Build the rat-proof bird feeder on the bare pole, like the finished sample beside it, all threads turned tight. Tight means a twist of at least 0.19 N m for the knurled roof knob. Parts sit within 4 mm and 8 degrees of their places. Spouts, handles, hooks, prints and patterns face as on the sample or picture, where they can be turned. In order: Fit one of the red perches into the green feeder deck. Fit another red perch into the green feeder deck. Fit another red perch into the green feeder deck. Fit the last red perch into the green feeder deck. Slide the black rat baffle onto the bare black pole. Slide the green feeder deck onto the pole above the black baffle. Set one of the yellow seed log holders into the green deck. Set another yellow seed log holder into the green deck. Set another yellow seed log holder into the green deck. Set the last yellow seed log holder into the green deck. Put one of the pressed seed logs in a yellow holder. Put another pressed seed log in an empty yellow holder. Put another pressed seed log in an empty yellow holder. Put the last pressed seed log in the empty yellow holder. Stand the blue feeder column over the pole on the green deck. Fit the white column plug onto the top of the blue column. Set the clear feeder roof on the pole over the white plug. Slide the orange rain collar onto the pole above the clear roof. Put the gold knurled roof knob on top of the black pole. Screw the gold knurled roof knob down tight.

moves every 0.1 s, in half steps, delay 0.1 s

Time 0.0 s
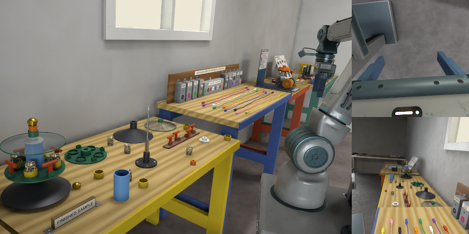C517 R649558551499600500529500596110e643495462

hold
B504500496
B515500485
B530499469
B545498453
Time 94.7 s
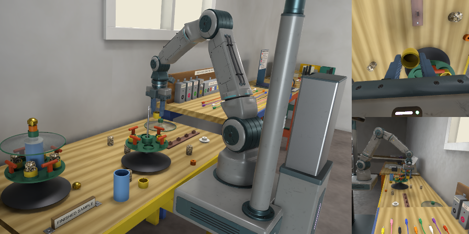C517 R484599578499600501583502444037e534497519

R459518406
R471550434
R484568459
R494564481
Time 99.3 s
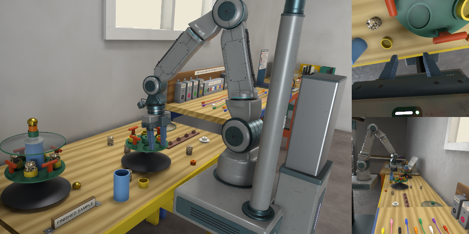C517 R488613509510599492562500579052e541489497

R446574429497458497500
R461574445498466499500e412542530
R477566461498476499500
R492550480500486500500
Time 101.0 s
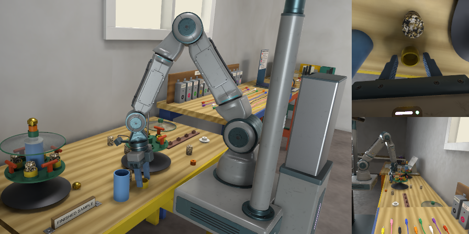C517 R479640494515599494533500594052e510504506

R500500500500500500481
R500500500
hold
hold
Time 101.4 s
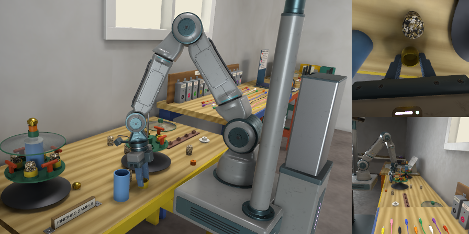C517 R479640494515599494533500594036e510504506

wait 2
R499484502500498500500
R499466504500492500500
R499438510500476500500
R502418520500460500500
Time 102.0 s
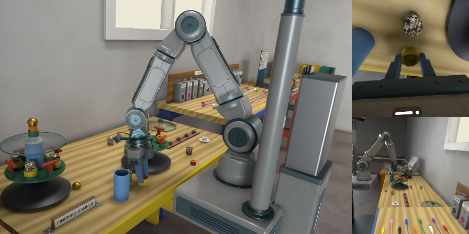C517 R479636494515599495530500595036e512502506

R506406532500442500500
R510408539500432500500
R511416548500426500500
R511424554501424498500
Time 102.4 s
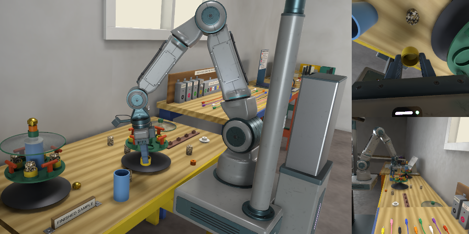C517 R480618501516599502490500599036e527494503

R511432563501424498500
R506442570500424500500
R499466578500430500500
R494492580502438501500
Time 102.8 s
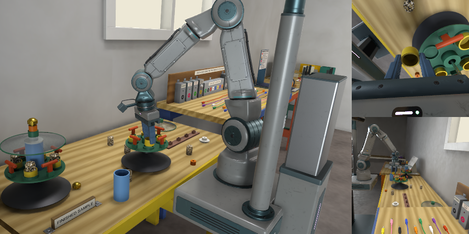C517 R482605514513599510441500581036e539490498

R491522573502452501500
R492538556500464500500
R494540530500478500500
R496530511500488500500
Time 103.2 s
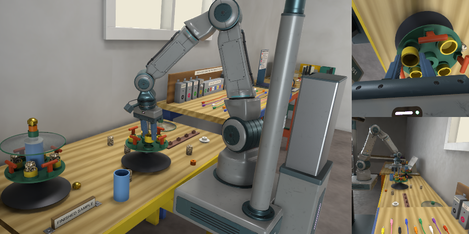C517 R481609527510599514419500559036e539491504

R500516500
hold
hold
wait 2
R500504500502500501500
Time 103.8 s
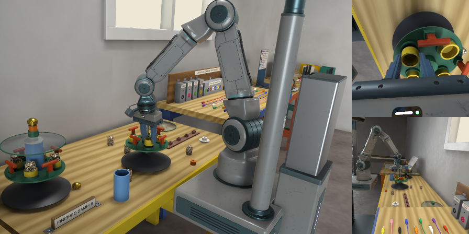C517 R481612527509599514418499557036e536492507

R498508499
R498512499
R500512500
R502512501
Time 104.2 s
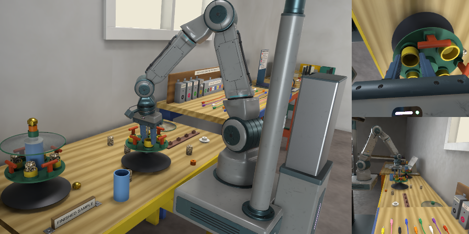C517 R480613527509598515418499557036e535493507

R501512498
hold
R500504500
hold
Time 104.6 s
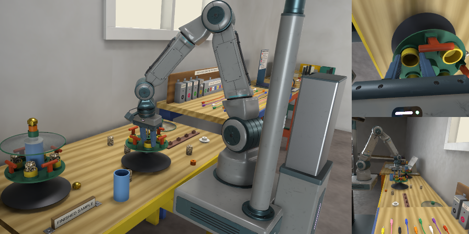C517 R480616527509598515418499557036e534493508

hold
hold
R500500500500500500510
R500500500500500500508
hold
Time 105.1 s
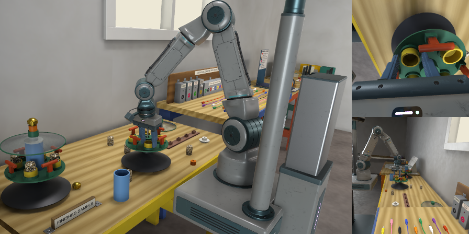C517 R480616527509598515418499557046e534493508

hold
R500494500
R497478497
R494456492
R489432482
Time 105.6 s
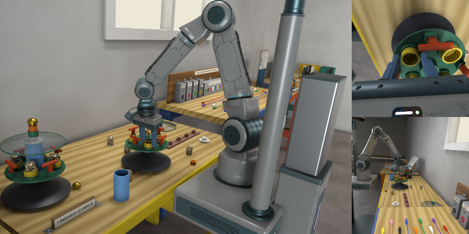C517 R480614527509598515418499557044e535493507

R483428469497498501497
R475446456495494503500
R468482443492488504500
R458526431490482505500
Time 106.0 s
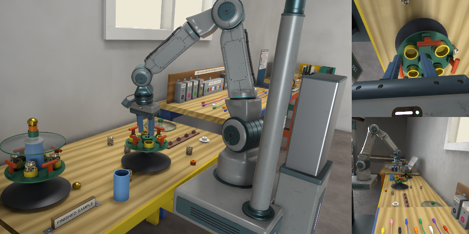C517 R478602523508599514417498556041e541490500

R453562425487478506500
R453592432485476508500
R459600446485476508500
R470594463487480506500e427546554
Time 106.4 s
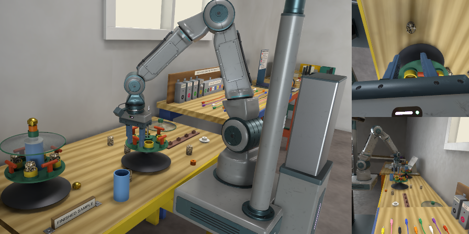C517 R468611508502600507410499543041e532493505

R482576477492486504500e442540540
R494554487
R497532495497498501500
hold
